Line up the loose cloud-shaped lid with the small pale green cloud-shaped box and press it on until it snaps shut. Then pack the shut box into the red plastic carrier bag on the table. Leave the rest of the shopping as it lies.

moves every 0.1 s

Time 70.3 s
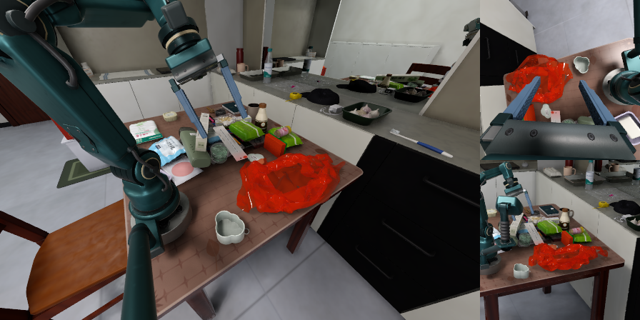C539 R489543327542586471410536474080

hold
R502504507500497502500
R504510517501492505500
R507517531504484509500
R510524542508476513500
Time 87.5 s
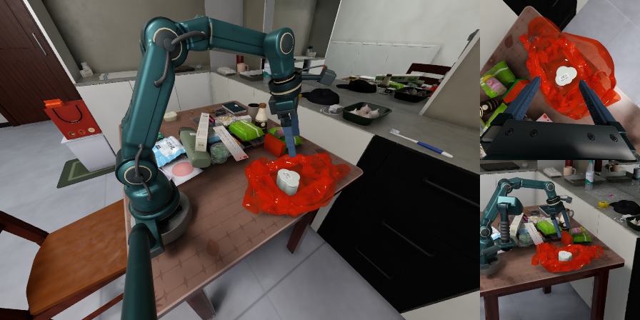C539 R535566346534594505467517407080

done
